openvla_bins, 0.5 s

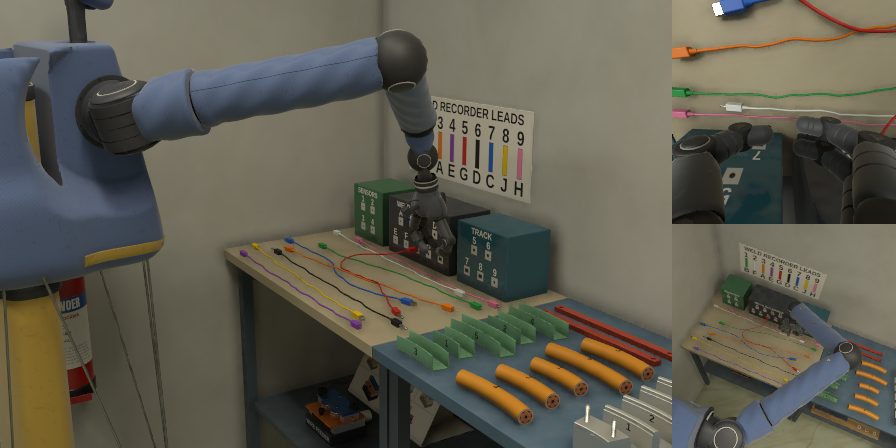R 259 74 2184, 16 92 37, -50 -25 83, 24, tips 0 -24 159, 15 23 160, -15 22 160. Base. Camera 739, -2 -97 -26

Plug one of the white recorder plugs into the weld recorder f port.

176 159 67 125 134 131 41 128 128 128 128 128 128 128 128 128 128 128 128
